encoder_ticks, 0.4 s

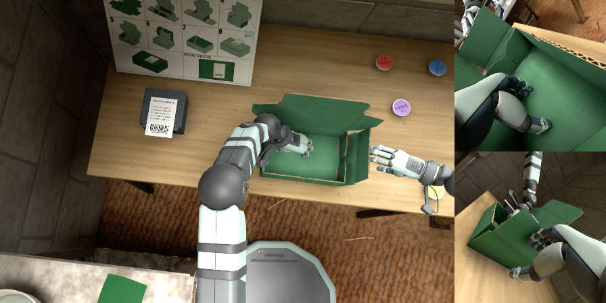R joints 109 61 24 103 -29 -26 -101, 475 -192 94, 25 51 -82, 35 74 57, 53, tips 13 7 105, 17 72 106, 3 74 105, -10 76 102. L joints 103 3 18 71 -22 -33 -82, 522 17 14, 1 0 -100, 11 99 0, 58, tips 13 -4 104, 17 -75 105, 3 -74 105, -11 -75 102. Torso joints 680. Base. Camera 283 216 1040, 22 -1 -97, 1 -100 1
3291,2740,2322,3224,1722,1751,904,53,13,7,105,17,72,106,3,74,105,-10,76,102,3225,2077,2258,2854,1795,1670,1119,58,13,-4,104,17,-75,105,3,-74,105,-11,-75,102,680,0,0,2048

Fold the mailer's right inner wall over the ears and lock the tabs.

3139,2617,2430,3110,1609,1687,951,43,13,13,105,17,68,106,3,70,105,-10,72,102,3210,2060,2249,2846,1812,1676,1118,60,12,-4,105,18,-78,105,3,-75,105,-11,-76,102,679,0,0,2048
